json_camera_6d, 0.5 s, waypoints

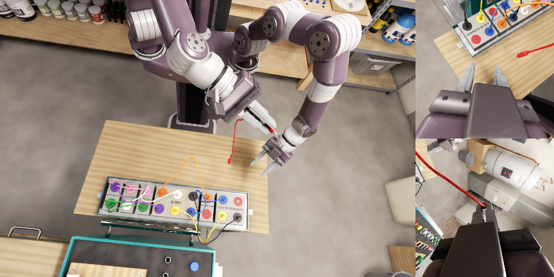R 130 -30 456, 75 57 32, 65 -58 -49, 10. L 196 110 785, -55 68 48, -66 -71 25, 44. Base. Camera 873, 11 -41 -90
{"right": {"position": [0.130, -0.030, 0.456], "rotation": [0.096, -0.578, 0.810, 0.651, -0.580, -0.491], "gripper": 0.010}, "left": {"position": [0.196, 0.110, 0.785], "rotation": [-0.515, 0.182, -0.837, -0.661, -0.706, 0.253], "gripper": 0.044}, "base": [0.000, 0.000, 0.000]}

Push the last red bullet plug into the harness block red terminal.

{"right": {"position": [0.130, -0.030, 0.456], "rotation": [0.094, -0.579, 0.810, 0.650, -0.581, -0.491], "gripper": 0.000}, "left": {"position": [0.196, 0.110, 0.785], "rotation": [-0.516, 0.182, -0.837, -0.661, -0.706, 0.253], "gripper": 0.044}, "base": [0.000, 0.000, 0.000]}
